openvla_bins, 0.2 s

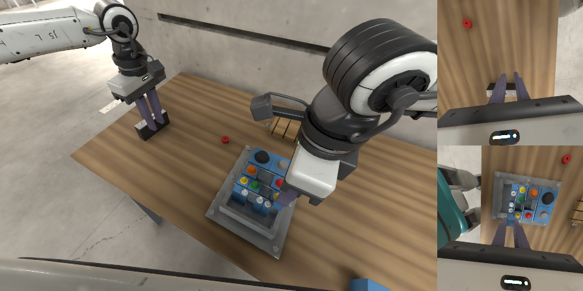R 132 97 353, 1 62 78, 49 -68 54, 18. L -187 -69 530, 0 62 78, -49 69 -54, 22. Base. Head 5 52. Camera 484, 0 -62 -78

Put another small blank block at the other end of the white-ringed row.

128 135 137 128 127 127 19 128 128 128 128 128 128 44 128 128 128 128 128
